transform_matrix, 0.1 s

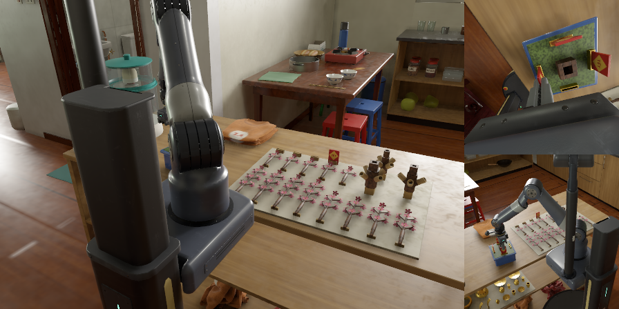R 399 357 905, 0 -1 -100, 98 -18 0, 3. Base. Camera -543 -474 1449, 76 48 -44, 52 -85 -3
matrix: 0.185 0.983 -0.002 0.399 0.983 -0.185 -0.012 0.357 -0.012 0.000 -1.000 0.905; gripper: 0.003
base: 0.000 0.000 0.000

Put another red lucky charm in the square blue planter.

matrix: 0.186 0.983 0.000 0.399 0.983 -0.185 -0.012 0.357 -0.012 0.003 -1.000 0.900; gripper: 0.000
